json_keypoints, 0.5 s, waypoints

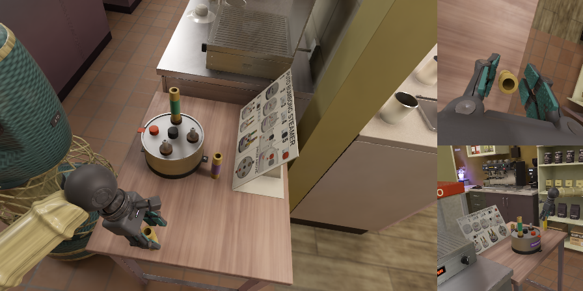R 600 -386 121, 37 -5 -93, -13 -99 0, 46. Camera 710 -580 756, 7 61 -79, 100 1 10
{"arm": {"points": [555.3, -379.7, 232.4, 604.0, -353.4, 121.0, 595.3, -418.8, 121.3]}}

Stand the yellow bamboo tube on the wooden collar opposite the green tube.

{"arm": {"points": [555.1, -380.3, 218.9, 604.0, -353.6, 107.5, 595.1, -419.6, 107.7]}}
